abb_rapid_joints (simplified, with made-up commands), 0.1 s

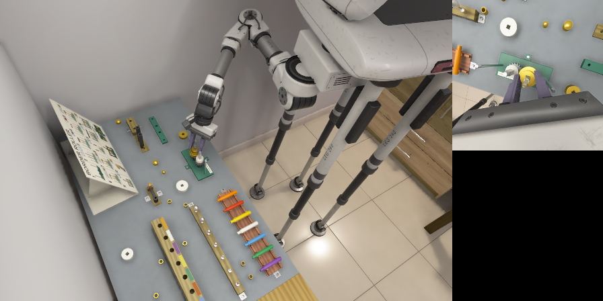R joints 88 96 -102 143 -100 58 13, 575 -39 81, 25 24 -94, 69 -73 0, 28. Torso joints 587. Base. Camera 761 652 1056, -25 -54 -81, -95 29 10
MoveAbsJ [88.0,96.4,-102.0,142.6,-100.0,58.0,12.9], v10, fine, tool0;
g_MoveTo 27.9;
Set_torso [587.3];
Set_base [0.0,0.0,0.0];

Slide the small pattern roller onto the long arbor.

MoveAbsJ [87.9,96.2,-102.4,142.5,-100.6,57.8,13.0], v30, fine, tool0;
g_MoveTo 0.3;
